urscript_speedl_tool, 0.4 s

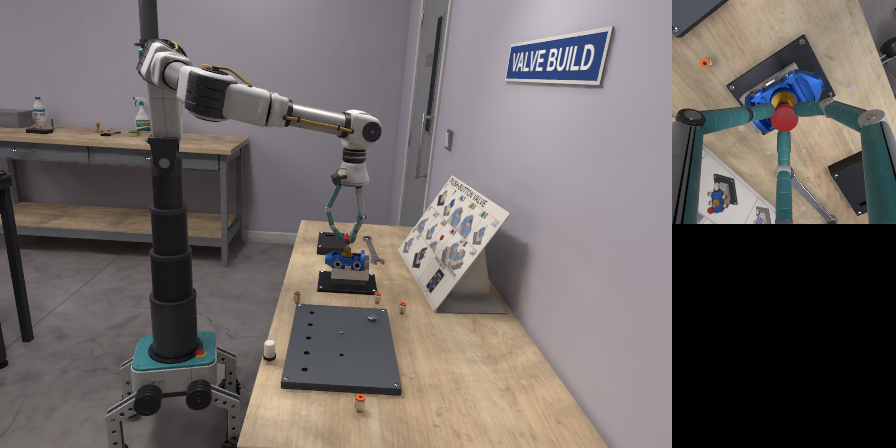R 58 411 1168, 0 100 0, -46 0 89, 24, tips 0 -18 199, 16 9 199, -16 9 199. Base. Camera 1431, 2 31 95, 100 -6 0

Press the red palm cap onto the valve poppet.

speedl(in_tool([0.002, 0.002, 0.020, 0.00, 0.00, 0.00]), a=5)
rq_move(242)
set_thumb([0.000, 0.006, -0.002])
set_index([-0.005, -0.001, -0.003])
set_middle([0.004, -0.001, 0.000])
set_base([0.000, 0.000, 0.000])
